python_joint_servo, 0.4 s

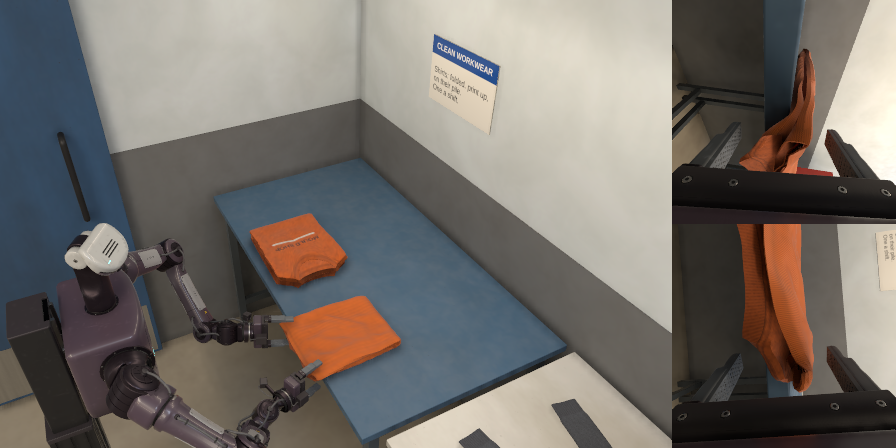R joints 56 42 -117 94 58 -24 -27, 578 -98 797, 93 35 -8, 9 1 100, 95. L joints 58 43 -122 95 62 -26 -26, 573 115 798, 94 -33 -8, 9 0 100, 95. Torso joints 650. Base. Camera 131 -1210 2237, 34 73 -58, 90 -43 -1
right.servo_j([0.971, 0.730, -2.040, 1.646, 1.014, -0.422, -0.480])
right.gripper.move(0.095)
left.servo_j([1.020, 0.746, -2.128, 1.661, 1.074, -0.450, -0.456])
left.gripper.move(0.095)
torso.move(0.650)
base.move(0.000, 0.000, 0.000)

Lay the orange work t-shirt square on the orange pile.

right.servo_j([0.977, 0.732, -2.035, 1.646, 0.999, -0.425, -0.469])
left.servo_j([1.024, 0.748, -2.123, 1.660, 1.062, -0.451, -0.445])
